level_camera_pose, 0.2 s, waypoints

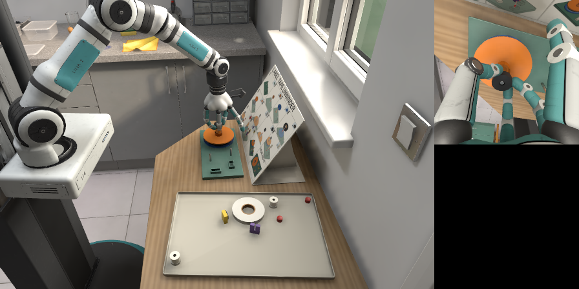R -7 722 1076, 2 100 0, -58 1 -81, 23, tips 0 -23 145, 90 -29 145, 9 12 145, -10 18 146, -89 -29 145. Base. Camera 820, -1 60 80, 100 2 0
R498680519502600500442501419023t500500500i500500500m500500500r500500500l500500500 B500500500

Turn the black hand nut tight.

R498681519502600500442501419019i501500499m501500500r501501500
